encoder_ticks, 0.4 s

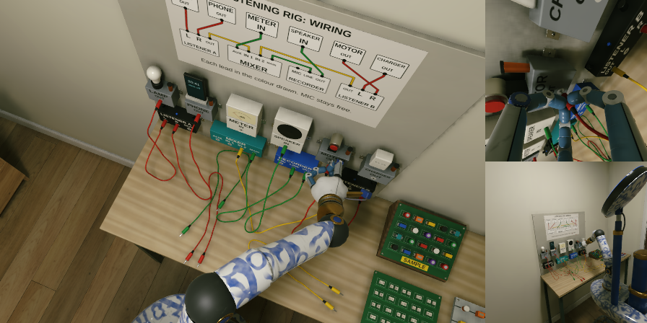R joints 4 24 -30 97 81 44 102, 667 -170 240, 81 18 -56, -59 18 -79, 6, tips 0 -8 130, 12 4 133, -11 4 133. Torso joints 461. Base. Camera 199 -92 1282, 35 13 -93, 38 -92 1
2099,2316,1704,3153,2971,2548,3213,6,0,-8,130,12,4,133,-11,4,133,461,0,0,2048

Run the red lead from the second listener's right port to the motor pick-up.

2105,2315,1716,3165,3018,2533,3169,0,0,-8,130,4,1,127,-3,2,128,461,0,0,2048
